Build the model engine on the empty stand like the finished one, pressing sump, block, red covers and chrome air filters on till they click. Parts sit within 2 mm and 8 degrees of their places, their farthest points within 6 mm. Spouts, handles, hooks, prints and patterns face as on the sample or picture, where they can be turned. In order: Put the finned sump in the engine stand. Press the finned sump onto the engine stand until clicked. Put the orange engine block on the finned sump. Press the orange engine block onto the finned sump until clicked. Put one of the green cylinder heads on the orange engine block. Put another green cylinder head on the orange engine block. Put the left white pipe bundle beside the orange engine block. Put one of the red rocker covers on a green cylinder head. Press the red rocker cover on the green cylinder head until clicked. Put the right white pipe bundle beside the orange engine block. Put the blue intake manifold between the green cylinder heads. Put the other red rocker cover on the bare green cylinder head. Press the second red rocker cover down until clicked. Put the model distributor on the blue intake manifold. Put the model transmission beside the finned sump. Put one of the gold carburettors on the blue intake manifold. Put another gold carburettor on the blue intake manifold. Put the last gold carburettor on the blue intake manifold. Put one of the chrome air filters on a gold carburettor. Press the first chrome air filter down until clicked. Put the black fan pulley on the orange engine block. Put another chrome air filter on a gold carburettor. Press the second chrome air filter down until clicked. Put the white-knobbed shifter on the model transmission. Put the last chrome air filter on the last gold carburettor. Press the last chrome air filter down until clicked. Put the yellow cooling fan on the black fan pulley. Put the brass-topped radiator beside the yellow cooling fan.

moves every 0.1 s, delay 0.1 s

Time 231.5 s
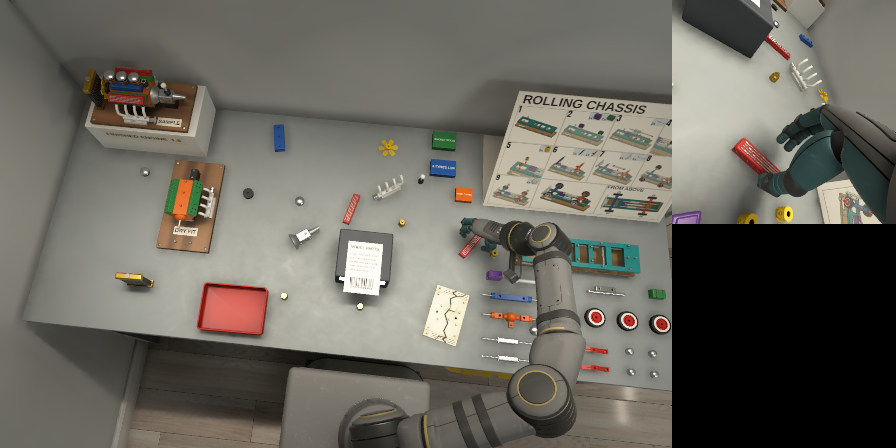C572 R586776331500600500425500567039t513514605i518566605m504565605e585703246

hold
hold
hold
hold
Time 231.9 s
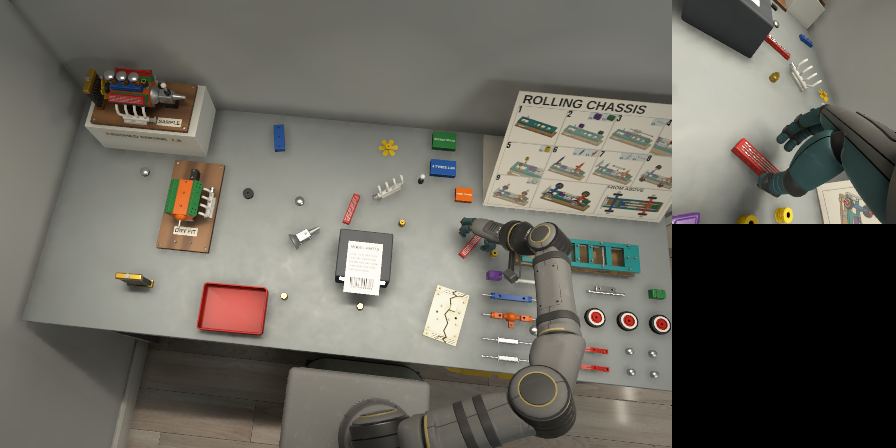C572 R585776331500600500425500567039t513514605i518566605m504565605e585704245

R500508500t500505500i500495500m500495500
R501516500
R501520500t500505500m500495500
R500517500t500504500i500496500m500495500
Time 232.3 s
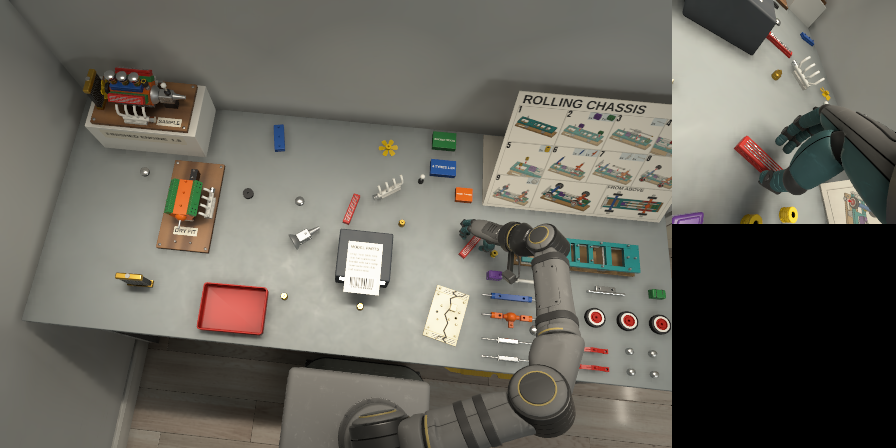C572 R585779331500600500425500567032t513517605i518561605m504561605e585705246

R500511500t500504500i500496500m500495500
Rt500504500i500496500m500495500
R500502500t500505500i500496500m500495500
Rt500505500i500496500m500495500
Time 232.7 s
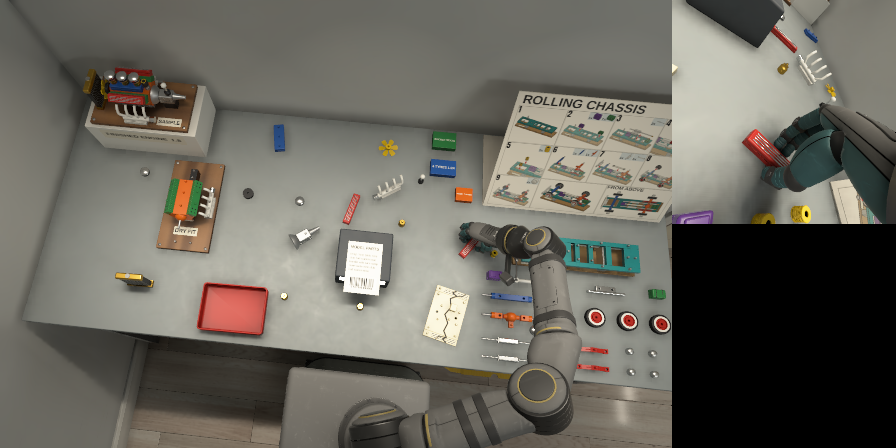C572 R586783331500600500425500567022t513521605i518557605m504556605e586707246

Rt500504500i500496500m500495500
Rt500505500i500495500m500495500
Rt499500500i500495500m500499500
Ri500495500m500501499
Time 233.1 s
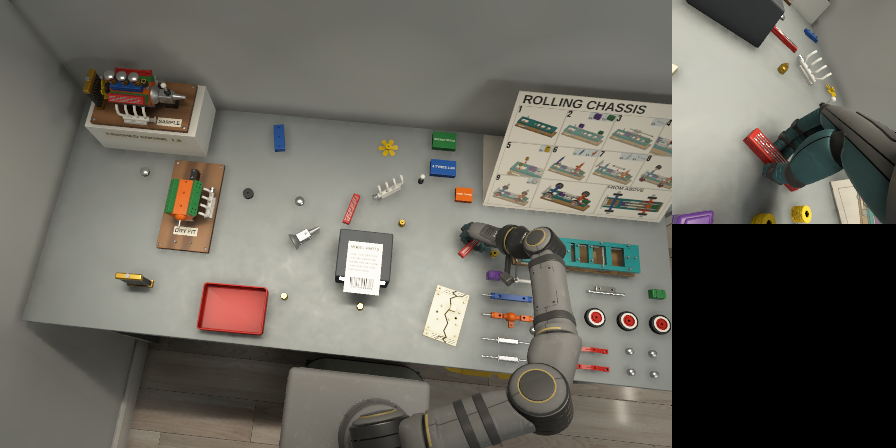C572 R585783331500600500425500567014t513525605i518553605m504551606e586707246

Rt500506498i500499499m500498499
Rt501512496i500497498m500496498
Rt502517495i499494497m500494498
Ri499492498
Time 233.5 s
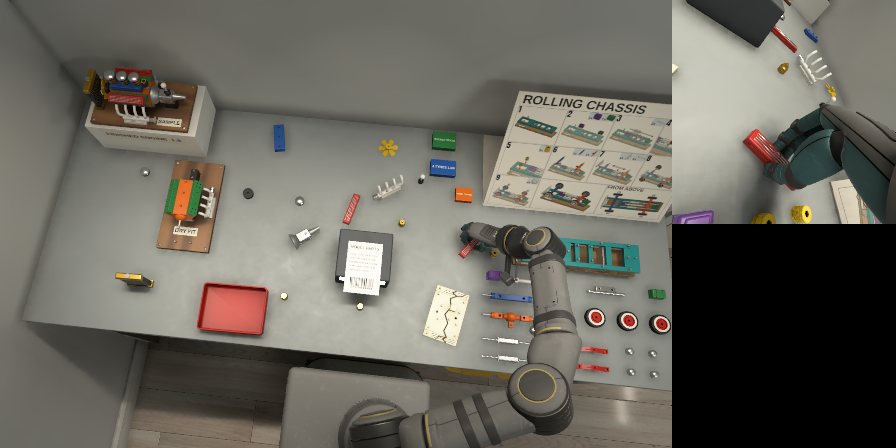C572 R586783331500600500425500567013t513526604i518552605m504551605e586707246

R500496500t502514496i499492497m500494498
R500490500500499501500t501513496i500491497
R500477500501499502500
R501461500501498504500
